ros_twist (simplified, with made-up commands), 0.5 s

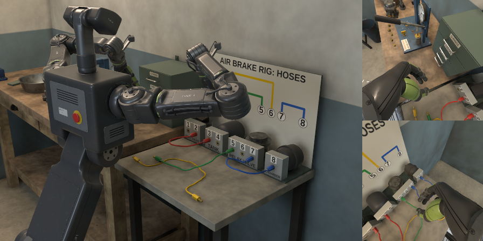R 396 -275 315, 38 44 -81, 18 -90 -40, 16, tips 15 31 124, 24 62 126, 6 62 125, -10 40 66, -21 39 60. L 397 180 293, 41 -44 -80, -19 -90 40, 16, tips 15 -31 125, 24 -62 126, 6 -62 125, -10 -40 66, -21 -39 60. Base. Camera -821 -1179 816, 70 62 -36, 66 -75 -1

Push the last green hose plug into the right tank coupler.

right_twist: {linear: {x: -0.008, y: 0.038, z: -0.037}, angular: {x: -0.08, y: 0.06, z: 0.21}}
right_gripper: {position: 0.016}
right_thumb: {thumb_x: 0.000, thumb_y: 0.000, thumb_z: 0.000}
right_index: {index_x: 0.000, index_y: 0.000, index_z: 0.000}
right_middle: {middle_x: 0.000, middle_y: 0.000, middle_z: 0.000}
right_ring: {ring_x: 0.000, ring_y: 0.000, ring_z: 0.000}
right_little: {little_x: 0.000, little_y: 0.000, little_z: 0.000}
left_twist: {linear: {x: 0.000, y: -0.001, z: 0.000}, angular: {x: 0.00, y: 0.00, z: 0.00}}
left_gripper: {position: 0.016}
left_thumb: {thumb_x: 0.000, thumb_y: 0.000, thumb_z: 0.000}
left_index: {index_x: 0.000, index_y: 0.000, index_z: 0.000}
left_middle: {middle_x: 0.000, middle_y: 0.000, middle_z: 0.000}
left_ring: {ring_x: 0.000, ring_y: 0.000, ring_z: 0.000}
left_little: {little_x: 0.000, little_y: 0.000, little_z: 0.000}
cmd_vel: {linear: {x: 0.000, y: 0.000}, angular: {z: 0.002}}
